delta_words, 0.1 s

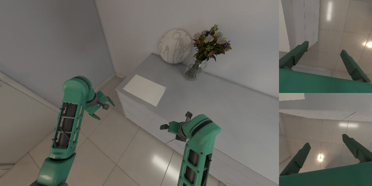R 181 556 125, -11 97 20, 95 16 -26, 104. L -207 533 236, 16 99 2, -67 12 -73, 104. Base. Head 34 55. Camera 1610, 0 82 57, 100 0 0

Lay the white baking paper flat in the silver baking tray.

R right 0 L right 25 down 19 away 26 tipaway 4 ccw 2 tipright 2
